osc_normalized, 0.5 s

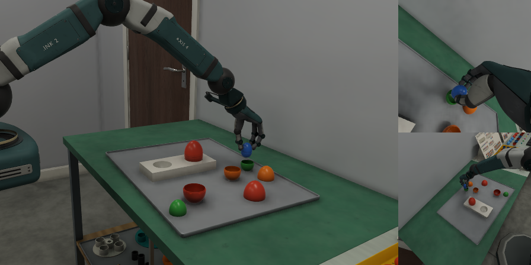R 731 -178 86, 0 0 -100, 96 -28 -1, 25, tips 15 26 124, 24 65 125, 6 66 125. Base. Camera -111 -878 440, 65 71 -28, 75 -67 3

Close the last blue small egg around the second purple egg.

[0.004, -0.035, -0.051, -0.005, 0.000, -0.006, 0.81, 0.000, 0.000, 0.000, 0.000, 0.000, 0.000, 0.000, 0.000, 0.000, 0.000, 0.000, 0.000]
